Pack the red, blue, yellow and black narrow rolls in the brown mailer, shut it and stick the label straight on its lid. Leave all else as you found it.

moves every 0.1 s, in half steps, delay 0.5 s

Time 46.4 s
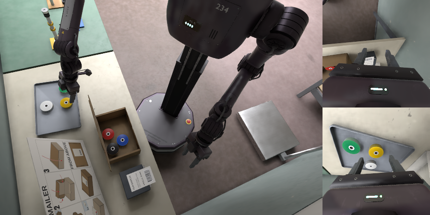C563 R417740372473594480560500420075e445625444 L564719291478588459538469413056e628667388

R496518498
hold
hold
R503496501500500500470
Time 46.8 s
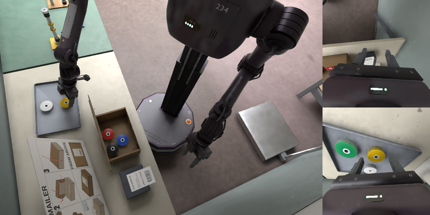C563 R414749370473594480560500420075e448634439 L564719291478588459538469413056e628667388

hold
hold
R503498501
hold
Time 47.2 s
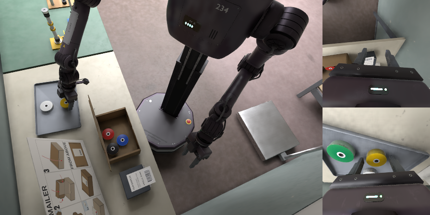C563 R412756368473594480560500420075e450638435 L564719291478588459538469413056e628667388

hold
hold
hold
R503494501
R504478502
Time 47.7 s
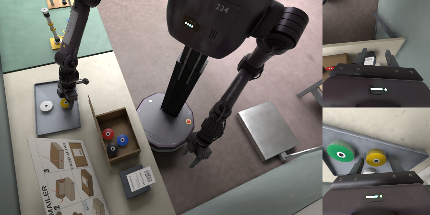C563 R412755368473594480560500420067e450638435 L564719291478588459538469413056e628667388

R505454504
R514428507
R528412510498500501500
R553424515498502504500
R579444517496502505500
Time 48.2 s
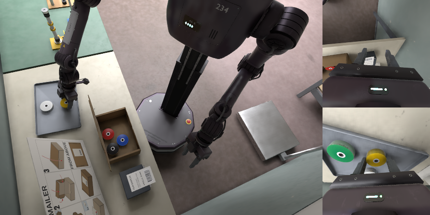C563 R412755368473594480560500420058e450638436 L564719291478588459538469413056e628667388

R594464519494502506500
R599478518494502506500
R602486516496502508500
R602486511496502508500
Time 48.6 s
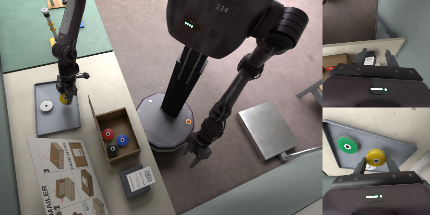C563 R415741369473594479560500420058e446628443 L564719291478588459538469413056e628667388

R603488499496504505500e507522496
R601490482497506502500e512542489
R595492463500506500500
R588498448502508496500
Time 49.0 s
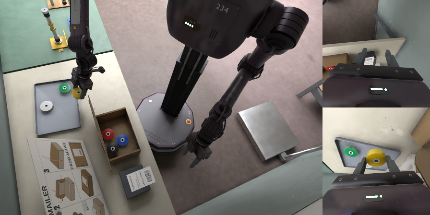C563 R434732373468592477559500419058e445619449 L564719291478588459538469413056e628667388

R576500430501510494500
R565502420504510492500
R554504416506510491500
R545506419506508491500
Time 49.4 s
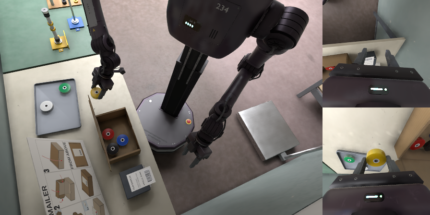C563 R456730372464590475556500417058e447624449 L564719291478588459538469413056e628667388

R534504436504506495500
R524502457502506496500
R513500479
hold
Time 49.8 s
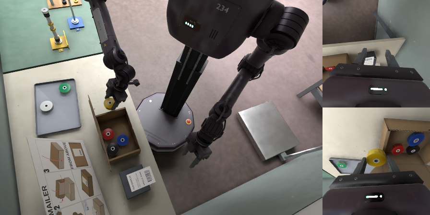C563 R473730357466592480551499414058e457645442 L564719291478588459538469413056e628667387

hold
hold
hold
hold
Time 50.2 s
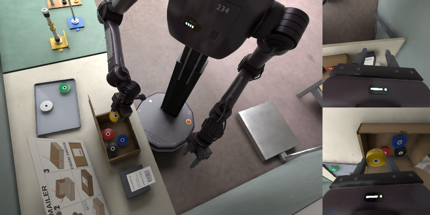C563 R480732342470594485546500411058e471660432 L564719291478588459538469413056e628667388

R503520498
R504544495
R504564492
R503574491
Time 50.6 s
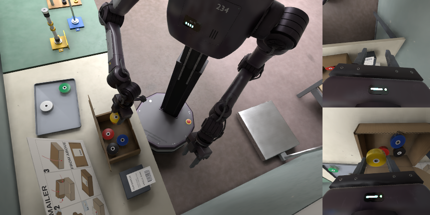C563 R481732342470594485545500411058e472660431 L564719291478588459538469413056e628667388

R503566493
R503550498
R504538499
R503530501500498500511e501500480
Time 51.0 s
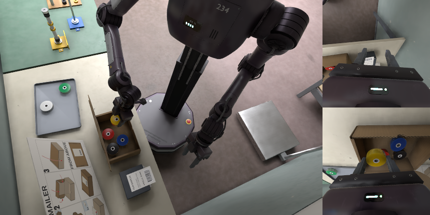C563 R481738341470594485545500411058e470659429 L564719291478588459538469413056e628667388

R500516500
hold
hold
hold
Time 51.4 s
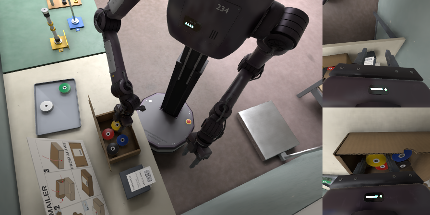C563 R481752339470594485545500411058e469659422 L564719291478588459538469413056e628667388

hold
R504496502
R508480504
R513460508
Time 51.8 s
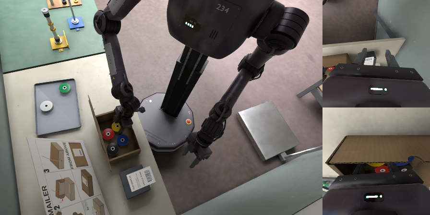C563 R481756339470594485546500411059e469659419 L564719291478588459538469413056e628667388

R517436515500498500500
R518418519498494501500
R512414521497486502500
R505420518498478504487e482482534
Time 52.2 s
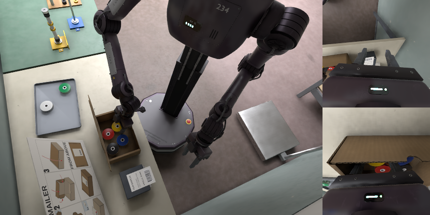C563 R482755339470594485546500411069e469659419 L564719291478588459538469413056e628667388

R507438507498472504500
R511456495498468504500
R515466487495466503500
R520470484495466503500
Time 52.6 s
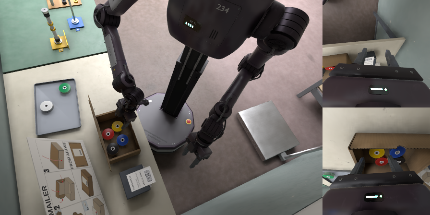C563 R485740342470594483549499413069e468658426 L564719291478588459538469413056e628667388

R522474483496466505500
R524476482495466503500
R523478480495466503500
R523478480495468503500
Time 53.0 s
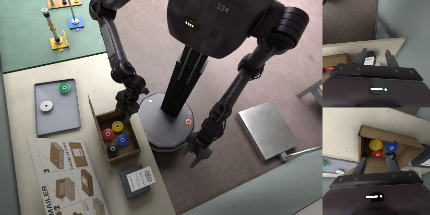C563 R487727343473593474567499426056e463654432 L564719291478588459538469413056e628667388

R519482482495472503500
R515486487497478502500
R510492493498488501500
hold
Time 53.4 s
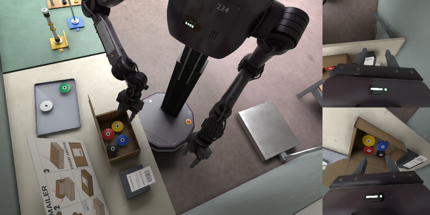C563 R491722339477591465583499444056e457649429 L564719291478588459538469413056e628667388

hold
hold
hold
hold
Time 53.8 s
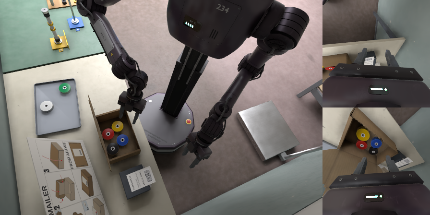C563 R495718335484589458593500464056e454646427 L564719291478588459538469413056e628667388

hold
R502500503
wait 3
B500501497
B501503488
B503506475
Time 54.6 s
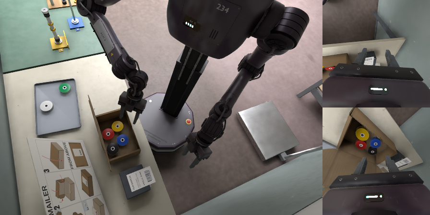C563 R495718335484589458593500464056e454646426 L564719291478588459538469413056e628667388

B505509461
B506511450
B506513441
B507515435
B508516429
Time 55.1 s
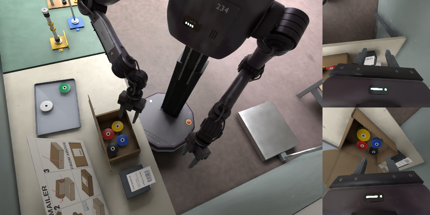C563 R494718336483589458592500462056e455646428 L561719290477588459536469412056e628667386

B509516427
B509516427
B508516429
B507515434
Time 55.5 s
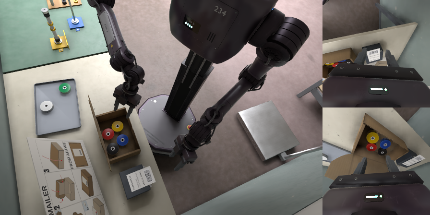C563 R486718344476589462585500447056e462646440 L546719288471588464522469407056e627667373

B507513442
B506511452
B504508462
B502505474
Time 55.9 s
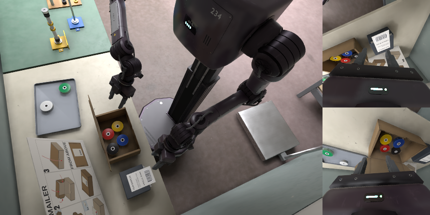C563 R478718357468589468571500430056e475646456 L523719289463588471500469405056e622667354

B501503488
hold
hold
hold
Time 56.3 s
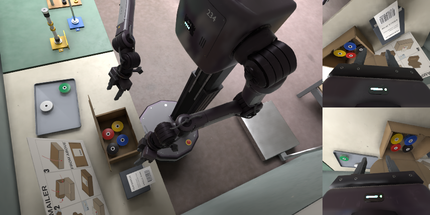C563 R475718367464589473559500419056e489646467 L509719293459588477486469406056e615667340

hold
R498496508497484499500 L497504488497514499500
R497490517494466502500 L489512473492528498500
R493486526492452506500 L482520462483542499500
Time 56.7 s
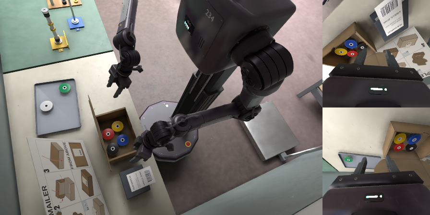C563 R474718370463589475555500417056e493646469 L504719295458588479481469407056e613667336

R491486530490440507500 L477522451476550500500
R490484531492436513500 L471520442468546507500
R487484531493438522500 L467514440461540517500e510496436
R487484531496442529500 L466504446456534525500e518490447
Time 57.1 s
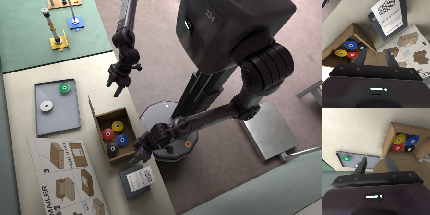C563 R473718371465589471562499422056e492644471 L504720292457588480474467409056e612667337

R485484534498446537500 L465492451458528528500
R478486536506454544500 L463478460474528508500
R473488535515464550500 L464468471492528484500
R469488533526480553500 L473470485510522464500
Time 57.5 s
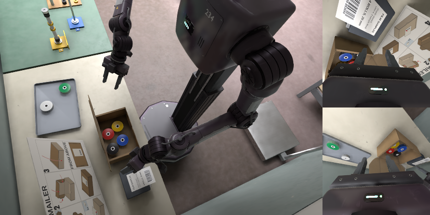C563 R471715378475584452590501456056e491629482 L497725281448582479448449432056e608668329

R464490529536496553500 L489480495523516451500
R462492523542510549500 L500480500524512446500e357512492
R466494518546520539500 L504478502519510446500e338502510
R475494510543522529500e480572446 L502482506513508458500
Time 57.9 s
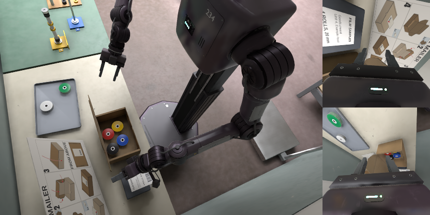C563 R466711385471578444595530493056e493618489 L488722272434571475441430460056e609667317

R481496503538522520500e464564428 L501488504508504473500
R485498496534520515500 L502492503504502481500
R482502476539516505500 L505494504504502488500
R473506453543512493500
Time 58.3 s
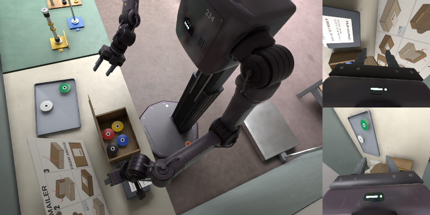C563 R458710391444575466578562509056e494621489 L486718270462592492416462461056e587669310

R478506445534506482500
R490506456515498476500
R496506469500492476500
R497506473495492474500
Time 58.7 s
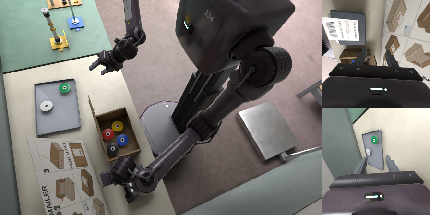C563 R453710391431572496571568518056e487634474 L485715271481598498409481463056e566667313

R494506473494492473500
R494508466489488469500
R495508460485486464500
R496508462484488462500
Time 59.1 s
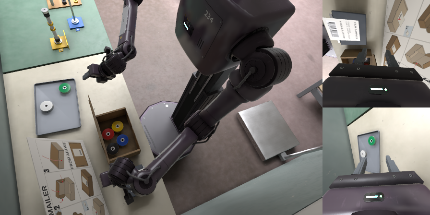C563 R448711381442581512580553529056e493651461 L486715270482598499409483462056e563666314

R498506468482490466500
R502504474485490474500 L501498502
R503500486491494487500
hold
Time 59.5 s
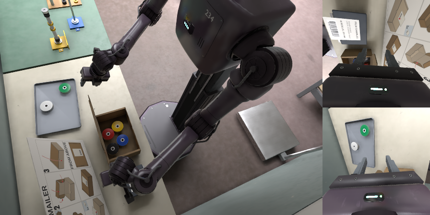C563 R447714374463593502588535533056e514666450 L486715271482598499409483462056e563666314

hold
hold
hold
L501498502
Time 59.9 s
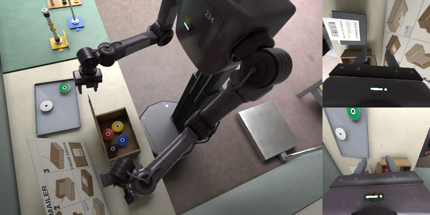C563 R447715366486598489591517537056e528671426 L486715270482598499409483462056e563666314

L499498503
R499498503 L501496504
hold
R501498502
hold
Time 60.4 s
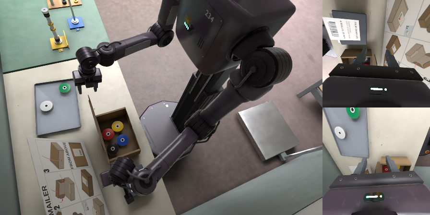C563 R447715366486598489591518537056e528671425 L486715271482598499409483462056e563666314

hold
R506498494 L499498510499502498500
R509498482502498499500 L494498523
R519500471 L491498537498502501500
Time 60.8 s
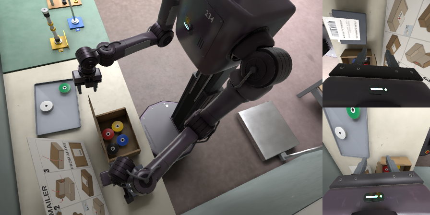C563 R446715367486598489591518537056e528671425 L485715271482598499409483462056e563666314

R530500466500498500500 L495498547498502501500
R533500470 L501498545
R530500480 L506498537500502500500
R519500489 L506498523
L504500509
